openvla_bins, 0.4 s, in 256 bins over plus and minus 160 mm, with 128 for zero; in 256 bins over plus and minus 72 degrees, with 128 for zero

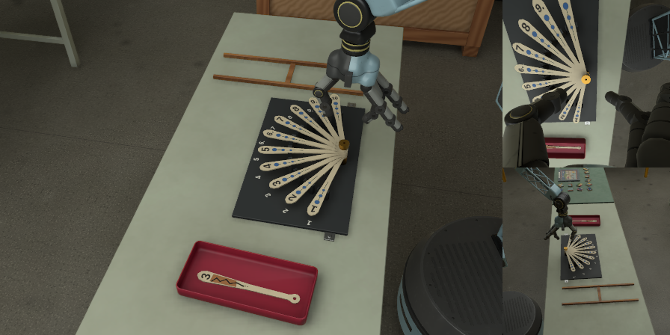R 229 -131 1298, 4 70 72, 95 19 -24, 70, tips 0 -48 176, 30 125 157, 0 45 178, -30 119 162. Camera 1008, -4 -70 -71

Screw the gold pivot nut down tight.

127 122 122 128 128 128 119 128 128 128 128 128 128 128 128 128 128 128 128
